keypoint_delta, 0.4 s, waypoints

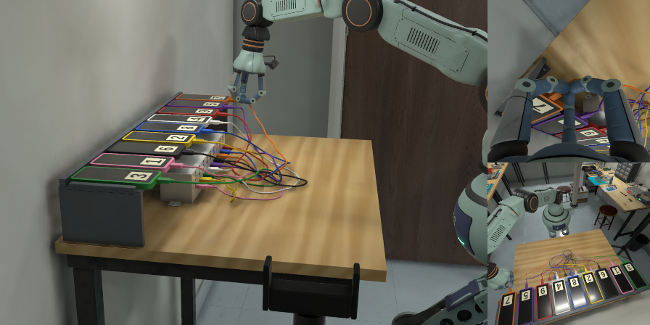R 2 369 1684, -16 99 -2, 15 0 -99, 0, tips 0 -7 132, 7 5 132, -6 5 132. Base. Camera 474, 0 31 95, 100 -1 0

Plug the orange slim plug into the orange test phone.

R499500499500500501500500501t500505494i491494491m509493490 B500500500
